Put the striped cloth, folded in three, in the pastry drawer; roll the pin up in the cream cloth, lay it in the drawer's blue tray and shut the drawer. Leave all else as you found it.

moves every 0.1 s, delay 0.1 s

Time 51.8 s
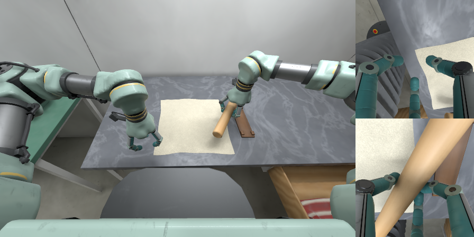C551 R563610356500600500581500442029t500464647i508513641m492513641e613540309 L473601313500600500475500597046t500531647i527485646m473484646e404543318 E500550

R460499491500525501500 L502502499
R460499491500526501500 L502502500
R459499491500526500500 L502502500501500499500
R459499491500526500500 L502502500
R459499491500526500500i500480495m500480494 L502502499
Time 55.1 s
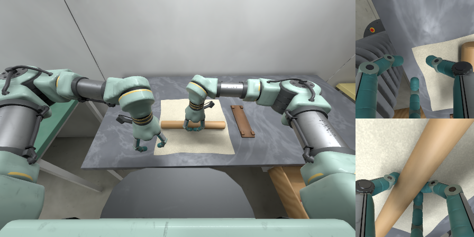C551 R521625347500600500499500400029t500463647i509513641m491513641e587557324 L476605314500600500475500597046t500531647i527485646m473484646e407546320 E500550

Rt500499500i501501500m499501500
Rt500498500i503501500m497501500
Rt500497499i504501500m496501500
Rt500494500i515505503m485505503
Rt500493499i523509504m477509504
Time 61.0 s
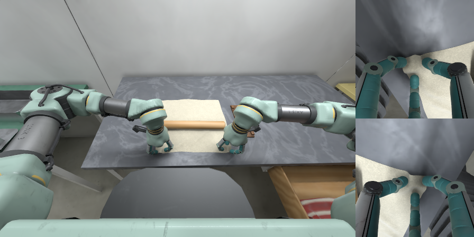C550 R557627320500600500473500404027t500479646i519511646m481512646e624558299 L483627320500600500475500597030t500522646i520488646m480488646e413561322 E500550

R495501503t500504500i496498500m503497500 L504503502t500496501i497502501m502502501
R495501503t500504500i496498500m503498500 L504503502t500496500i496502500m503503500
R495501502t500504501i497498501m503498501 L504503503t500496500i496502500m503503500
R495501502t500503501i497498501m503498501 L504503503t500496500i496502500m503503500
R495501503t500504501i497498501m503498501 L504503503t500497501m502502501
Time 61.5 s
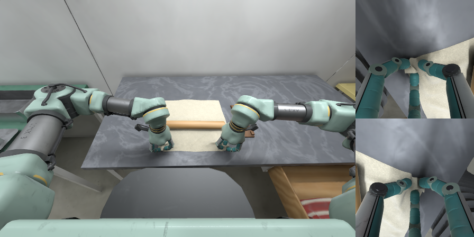C550 R556627322500600500473500404014t500486646i514508647m487508646e622558301 L484627321500600500475500597015t500514646i514492646m486491646e415561323 E500550

R495501503t500504500i496497500m504497500 L505503502t500497501i497502501m502502501
R495502503t500505500i496497500m504497500 L505503503t500497501i497502501m502502501
R496501502t500505500i496497500m504497500 L504503502t500496501m503502501
Rt500504500i496498500m504497500 Lt500495500i500499500m504503500
Rt500501500i495497500m504497500 Lt500494500m505503500
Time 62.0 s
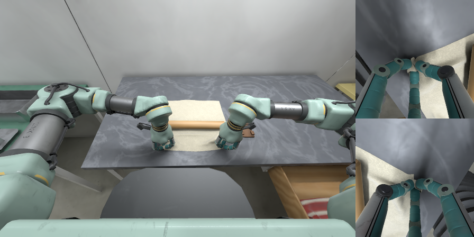C550 R554627323500600500473500404004t500492647i509506647m491506647e620558303 L486627323500600500475500597009t500509647i513493647m489493647e416561324 E500550

R499502500t500500499i499499499m505496499 Lt500500499m505503499
Rt500506498i494496497m506496497 L500503499t500499499i498500499m501501499
Rt500513494i486492491m513492491 Lt500493496i490505495m508506495
Rt500518490i479489486m519488486 L499503499t500486493i483509491m515510490
Rt500518489i478487484m521487484 Lt500483491i480511488m520513487
Lm519513486
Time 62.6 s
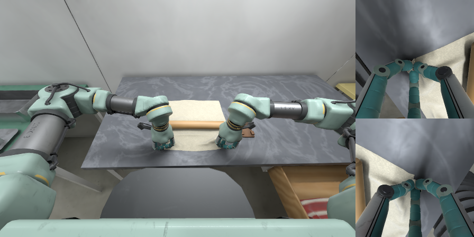C550 R554627323500600500473500404001t500493647i508505647m493505647e620558303 L486627323500600500475500597003t500506646i510493645m492494646e416561323 E500550

Ri479487485 Li482511488
R500500499m520487485 L499501499
R500491503 L499492503
R500481510 L499481510
R500471522 L500471522
R499467532 L500467532
R499470540 L500471540
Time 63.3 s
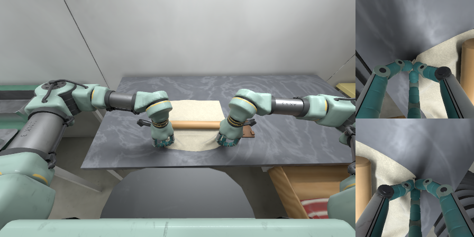C550 R554621327500600499473500404001t500493647i508505647m493505647e619554304 L486621327500600500475500597003t500505646i510493645m492494646e416555324 E500550

R499476544 L500477544
R500484545 L500484545
R500490543 L500490543
R500495538 L500495539
R500498534 L499498534
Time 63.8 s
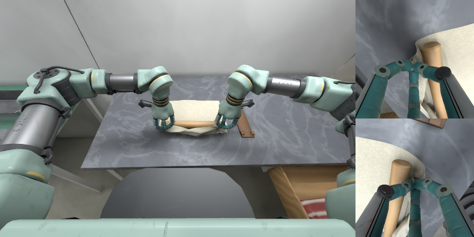C551 R554614345500600499473499404001t500493647i508505647m493505647e613549309 L487614344500600499475501597003t500505646i510493645m492494646e420549325 E500550

R500500530 L499500530
R500501527 L499501526
R500502522 L500503522
R500504517 L500504517
R500505512 L500506512
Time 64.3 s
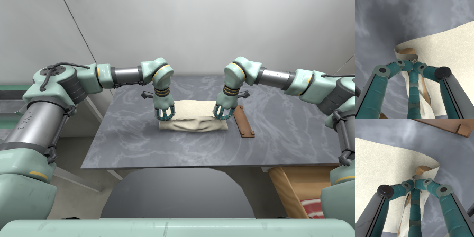C551 R554614357500600499473499404001t500493647i508505647m493505647e608549313 L486615356500600500475500597003t500505646i510493645m492494646e423549326 E500550

R499507509 L499506509
R499507507 L499507507
R499507506 L499507506
R500505504 L499506504
hold
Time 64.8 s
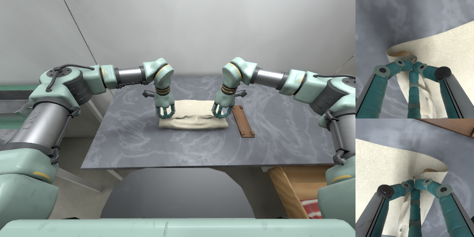C551 R554618361500600499473499404001t500493647i508505647m493505647e606551314 L487618360500600500475500597003t500505646i510493645m492494646e425551326 E500550

hold
hold
hold
hold
hold
L499499499
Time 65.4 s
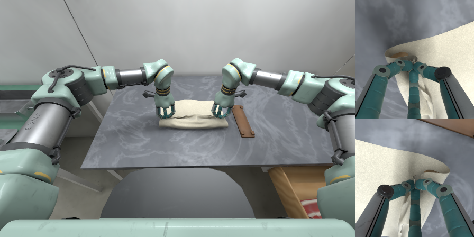C551 R555618361500600500473500404001t500493647i508505647m493505647e606551314 L486618361500600500475500597003t500505646i510493645m492494646e425551326 E500550

hold
hold
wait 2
R499498502 L499499503
R499498506 L499499507
R499498509 L499498511
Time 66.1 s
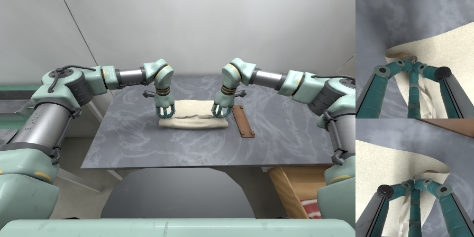C551 R555618362500600500473500404001t500493647i508505647m493505647e606551314 L486618361500600500475500597003t500505646i510493645m492494646e425551326 E500550

R499498510 L499498512
R499498510 L499498512
R499498510 L499498511
L499498508
hold
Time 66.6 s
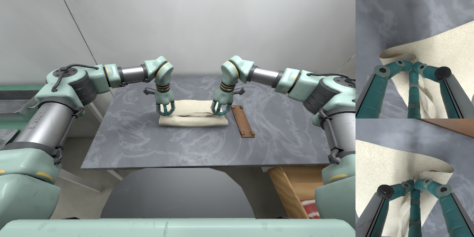C551 R555618366500600499473499404001t500493647i508505647m493505647e603551316 L486618367500600500475500597003t500505646i510493645m492494646e428551327 E500550

hold
hold
hold
hold
hold
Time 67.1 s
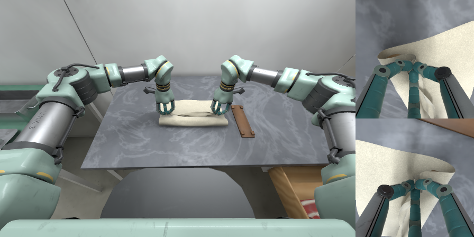C551 R554618367500600500473500404001t500493647i508505647m493505647e603551316 L486618367500600500475500597003t500505646i510493645m492494646e428550327 E500550

Rt500517490 Lt500485491m518513487
Rt500503496i492495493m507495493 Lt500498497i494505495m507506494
Rt500477501i516509500m483509500 Lt500519501i516492501m483492501
Rt500466501i532518501m466519501 Lt500537501i531483501m470484501
Rt500462500i536521501m465520501 Lt500542501i533481502m467482502
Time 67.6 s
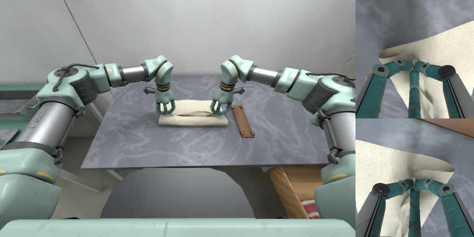C551 R554618367500600500473500404032t500474648i520511647m481512647e603551316 L486618367500600500475500597031t500523647i522488646m481488647e428550327 E500550

Rt500476499i524514500m476514500 Lt500527499m476487500
Ri512507499 Li510494500
Ri503502500 Li503498500
Lt500501500
hold
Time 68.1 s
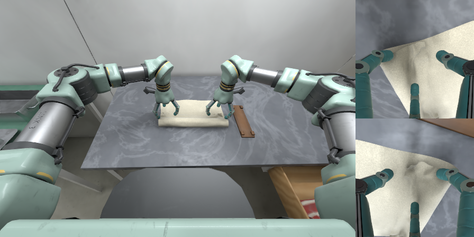C551 R554618367500600500473500404084t500450647i544525647m457525647e603551316 L486618367500600500475500597084t500550646i543475647m457475647e428550327 E500550

R499496500 L499497499
R499485502 L500486501
R499473504501500500500 L500474503
R496467501503499500500 L503467502502501500500
R494468496506497499500 L505468497506503501500
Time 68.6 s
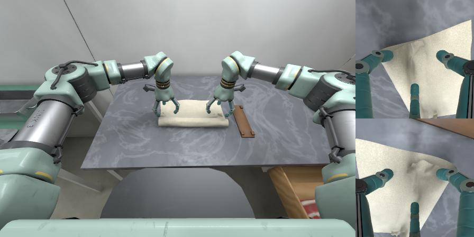C551 R554612368500600500473500404084t500450647i543525647m457525647e603547316 L486612368500600500475500597084t500550646i543475647m457475647e429547327 E500550

R490476488512494498500 L510476488512506501500
R487484482517492497500 L513484481517508502500
R484491476521490497500 L515490476520510502500
R482494474522490497500 L517494474522511503500
R483496474522489497500 L516496473522511503500
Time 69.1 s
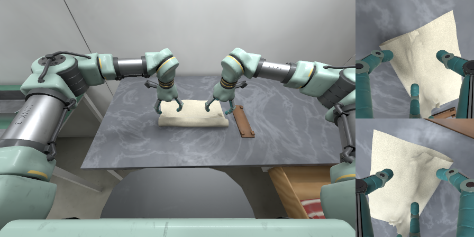C551 R549606362502597523484523404084t500450647i543525647m457525647e609544313 L491606363498597522486478597084t500550646i543475647m457475647e426541326 E500550

R484498475522489497500 L516498474522511502500
R486500477521490497500 L514499476521510502500
R487502477518491498500 L513501478518509501500
R489508477512494499500 L510508478512506501500
R492513478 L507514479
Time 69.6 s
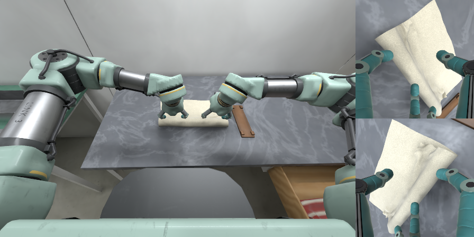C550 R544606355501588547497547412084t500450647i543525647m457525647e611545311 L497606355500588547499453588084t500550646i543475647m457475647e428539327 E500550

R494513483 L504513484
L501508490
hold
hold
hold
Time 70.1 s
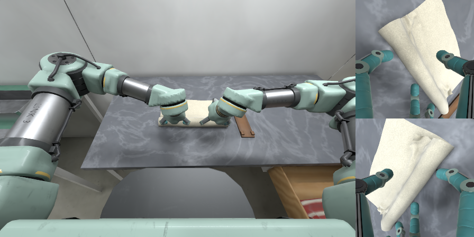C550 R542610350500587550498550414084t500450647i543525647m457525647e611548311 L499610350501587550501450587084t500550646i543475647m457475647e431541328 E500550

R500505501500500499500 L500498504501501500500
R500512504 L500498508
R500519506 L499499508
R499519509 L499500505
R499511516 L499506503
R500502523 L499512503
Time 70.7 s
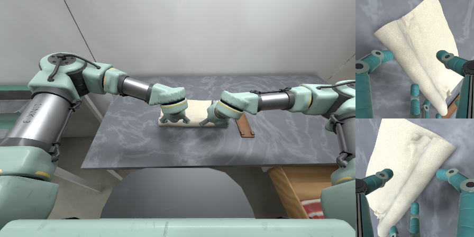C551 R543615352501587550499550413084t500450647i543525647m457525647e610552312 L499610353501586550501450586084t500550646i543475647m457475647e430542327 E500550

R500494530 L499517506
R500492534 L499517509
R500494536 L499513515
R501497537 L500508519
R501499537e488501508 L500503523
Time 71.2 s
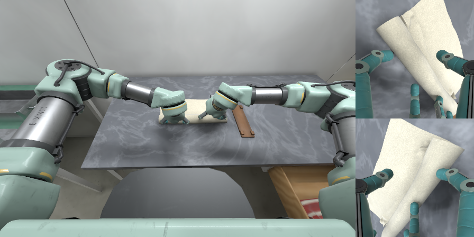C550 R543614365501587550499550413084t500450647i543525647m456524646e608552313 L499616357501586550502450586084t500550646i543475647m457475647e431547328 E500550

R501501535e486501509 L500500523
R501495529 L500499518
R500488518m501502500
R500483497i502503500m501501500
R499484479m500499500
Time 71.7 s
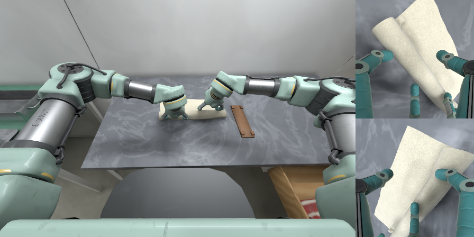C551 R543612377501587550499550413084t500450647i543524647m457526647e605550315 L499617364501587550501450587084t500550646i543475647m457475647e431548327 E500550

R499489476m500499500
R499494484
hold
L499499500
hold
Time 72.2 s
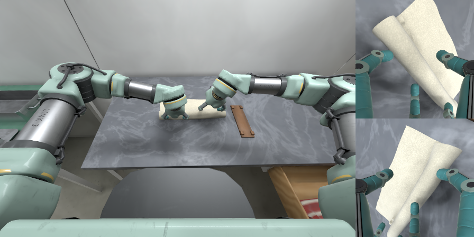C550 R543609371501586550499550414084t500450647i544526647m456525647e606548314 L499617364501586550501450586084t500550646i543475647m457475647e431548328 E500550

hold
R499506490500498500500 L499496512500498501500
R499514485500496500500 L499493525500495501500
R499520488500496500500 L499491535
R500519499i500499500 L499491537
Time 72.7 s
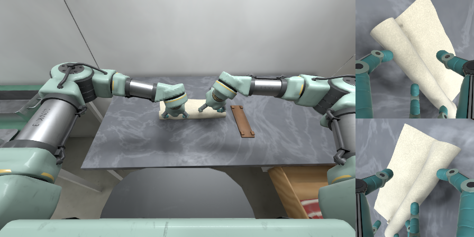C550 R543612369500587550501550413084t500450647i544526647m456525647e608551313 L499616369499587550499450587084t500550646i543475647m457475647e433548328 E500550

R499514511 L498494537
R498508519 L497497537
R497503523 L497500537m499498501
R498500523 L498501535500500500500m499497501
R499499517 L498495529
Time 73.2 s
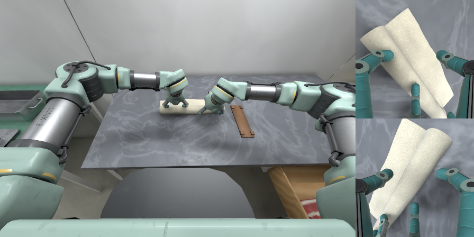C550 R543617374499587550502550413084t500450647i544525647m456525647e605554315 L498613384498587550498450587083t500550646i543476646m457477647e436549329 E500550

R499498509 L499487518i501498500m499496500
L499482497m500498500
L500484479m500500499
L499490475m500501500
R499498499500500500500 Li500501500m500501500
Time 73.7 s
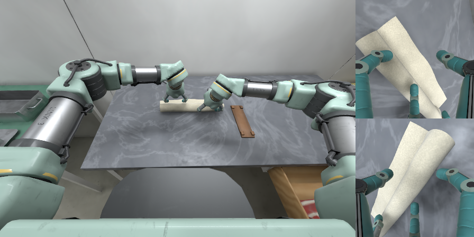C551 R542617377499587550502550413084t500450647i544525647m456525647e604554315 L498610386498587550498450587085t500550646i544474646m457474647e435546328 E500550

hold
hold
hold
hold
R500496512 L500506489500501499500
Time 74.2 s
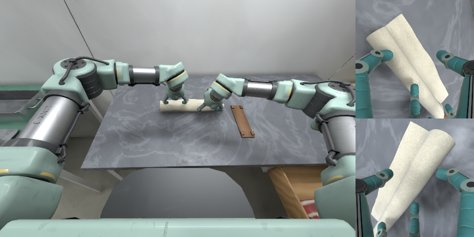C551 R543617378499587550502550413084t500450647i544525647m456525647e604554315 L498609384498587550498450587085t500550646i544475646m456475647e435545328 E500550

R500493525500501500500 L501514482
R499491536 L501520485500502499500
R498491538 L500519497
R499494537 L499514510
R499497536 L499508518
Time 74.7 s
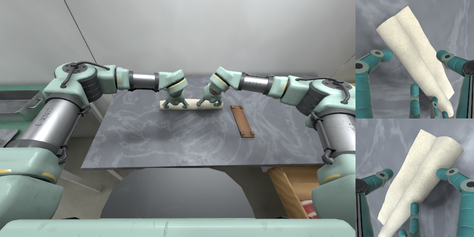C550 R542614389499587549501550413084t500450647i544525647m457524646e599553319 L499615381500587550499450587085t500550646i544475646m456475647e434550328 E500550

R500500536i499501500 L500503523
R500501534m500502500 L500500523
R500495528 L499499517
R500487517 L499498509
R499482497
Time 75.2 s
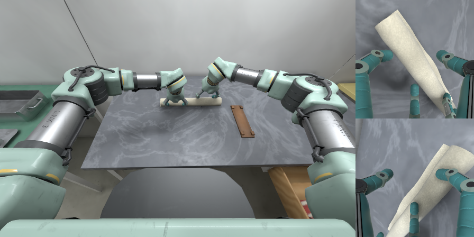C551 R543614401499587549501549413083t500450647i543525646m457525646e592554322 L499617389500587550499450587085t500550646i544475646m456475647e437551328 E500550

R499483479 L500498499
R500490476
R500494483
hold
R499499498
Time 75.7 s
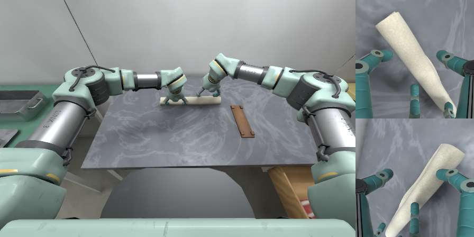C550 R542609398499587550501550413084t500450647i543525646m457525646e595551321 L499617390500587550499450587085t500550646i544475646m456475647e437552329 E500550

hold
hold
R499500490 L499498503501498500500
R500501483501498500500 L498497509501497500500
R500501485 L498495519
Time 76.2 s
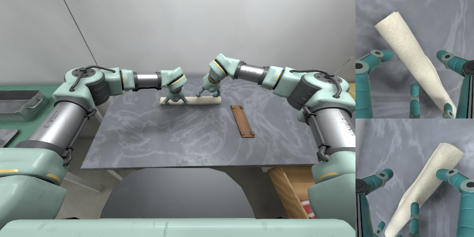C551 R542609397499587550501550413084t500450647i543525646m457525646e595551320 L499617390500587550499450587085t500550646i544475646m456475647e437552328 E500550

R500500494 L498494526500498500500
R499499504 L498492531
R499499510 L497493534
R498499513 L497495536
R499499515 L497498537i499499500
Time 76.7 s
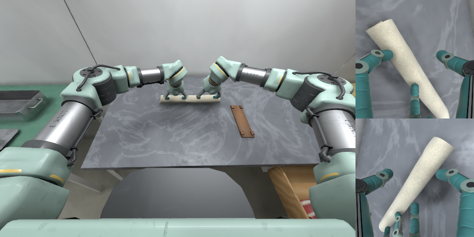C550 R542610396498586550503550414084t500450647i543525646m457525646e596551320 L498614400499587550496450587084t500550646i544476646m457475646e443552329 E500550

R499499515 L498500537
R499498514 L497501535
R499497514 L497496527
R498496514500500500500 L498489517501500501500i501499501m501498500
R498496512 L498485499i502498501
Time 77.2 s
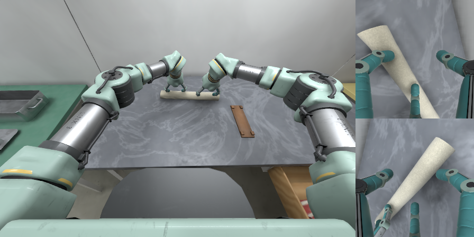C551 R542610402498586550503550414084t500450647i543525646m457525646e592552322 L498613415498587549496451587083t500550646i542477646m456475647e458554328 E500550

R498495509 L499484482
R499495505 L498489474
Lm500501500
L499497489
hold
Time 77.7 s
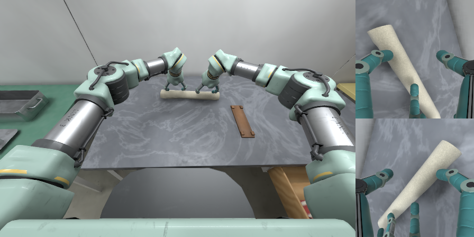C551 R542609406498587550503550414084t500450647i543525646m457525646e590552323 L498609411498586551497449586084t500550646i543475647m457475647e452550329 E500550

hold
hold
hold
hold
R499498498 L498497497
R499498498
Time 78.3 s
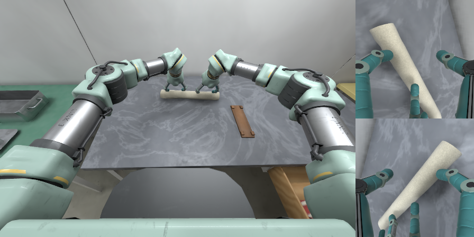C551 R542609406498587550503550414084t500450647i543525646m457525646e590552323 L498609411498586550497450586084t500550646i543475647m457475647e452550329 E500550

hold
R499498498
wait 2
R497497498t500492500i508504500m493504500 L487494496
R494495498t500488500i511506500m489506500 L474489493
R490494498 L457484488
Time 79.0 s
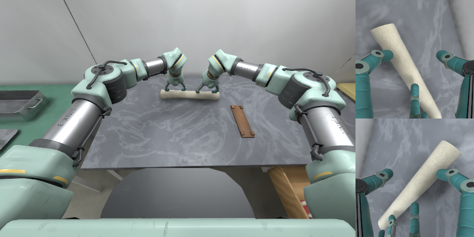C551 R542609405498587550503550414091t500446647i546527647m454527647e589551323 L496608410498586550497450586084t500550646i543475647m457475647e447549329 E500550

R487494498 L447481481499500500500
R486496498498501500500m498501500 L445482470496500500500
R486498498495502500500 L450485459492501499500
R485501497493502500500 L458488449489501499500
R485503497493502500500 L463491443487500499500
